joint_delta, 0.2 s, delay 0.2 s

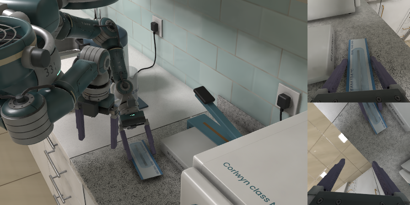R joints 90 27 -83 111 -83 96 -2, 276 -64 221, -7 2 -100, 100 -6 -7, 80. L joints 54 62 -107 103 -32 -2 -91, 330 134 32, 44 -62 -65, -82 -58 0, 69. Torso joints 707. Camera 634 -807 813, -23 83 -51, 97 26 -2

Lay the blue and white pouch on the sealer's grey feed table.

L753505278643630335529497
